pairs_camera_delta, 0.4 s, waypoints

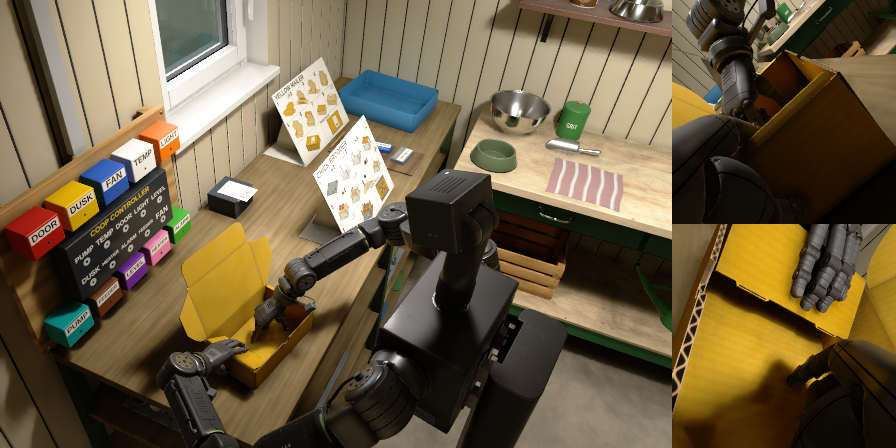R -183 300 1499, -7 77 64, -87 26 -41, 60, tips 13 -11 102, 13 87 104, 5 37 62, -8 33 56, -18 32 50. L -267 363 1381, 10 58 81, -54 72 -45, 55, tips 13 -35 104, 19 -103 98, 4 -103 102, -12 -101 97, -27 -94 82. Base. Camera 1210, 6 -77 -64

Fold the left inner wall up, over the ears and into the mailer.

R: position x=+1 y=+8 z=+7 rotation rx=+0.0 ry=+0.5 rz=-0.3 grip=-14 thumb thumb_x=+3 thumb_y=+5 thumb_z=+1 index index_x=+0 index_y=-12 index_z=+2 middle middle_x=+0 middle_y=+0 middle_z=+0 ring ring_x=+0 ring_y=+0 ring_z=+0 little little_x=+0 little_y=+0 little_z=+1 | L: position x=-2 y=+1 z=+1 rotation rx=-0.3 ry=-0.2 rz=+0.0 grip=-4 thumb thumb_x=+1 thumb_y=-4 thumb_z=-3 middle middle_x=-3 middle_y=+2 middle_z=+0 ring ring_x=+0 ring_y=+0 ring_z=+0 little little_x=+0 little_y=+1 little_z=+0 | base forward=+0 left=+0 turn_left=+0.0
